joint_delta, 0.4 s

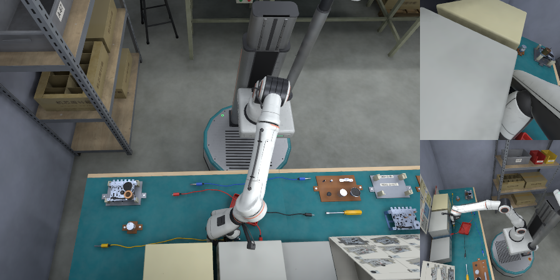R joints 14 30 80 -41 64 74, 738 -210 27, 23 24 -94, 4 -97 -24, 0, tips 19 53 154, 31 79 157, 9 64 89, -14 61 79, -31 60 72. Torso joints 304. Base. Camera 841 -290 1164, -44 1 -90, 0 100 1

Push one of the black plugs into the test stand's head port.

R499501496504491492500t502504498i499496498m500500499r500500500l501500499 B500500500
